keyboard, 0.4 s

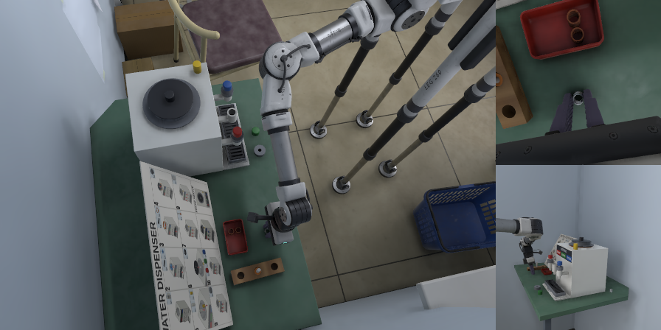R 115 1104 205, -20 98 -3, -20 -1 98, 18. Base. Camera 1121, 5 94 35, 100 -5 0

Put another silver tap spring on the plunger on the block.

> a1 r9 s1 x9
